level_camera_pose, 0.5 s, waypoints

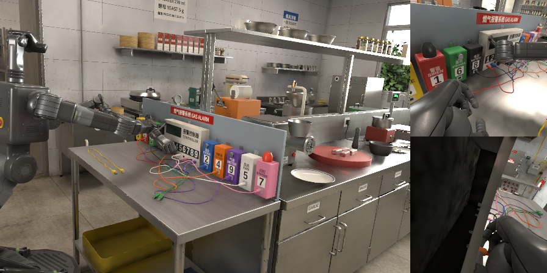R -144 493 1709, 45 89 4, 53 -23 -82, 0, tips 17 36 105, 19 56 107, 6 45 63, -11 43 55, -22 42 51. L -519 389 1882, 16 74 -65, -97 0 -23, 10, tips 17 -29 107, 17 -65 108, 6 -43 75, -10 -40 67, -22 -39 59. Base. Camera 526, 1 21 98, 100 -6 0
R464623677545589504553477418000t500500500i500500500m500500500r500500500l500500500 L370597721516574435403500477010t500500500i500500500m500500500r500500500l500500500 B500500500

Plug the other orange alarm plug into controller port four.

R467622680547588502547478415000t505524484i506477483r500501500 Lt499500499
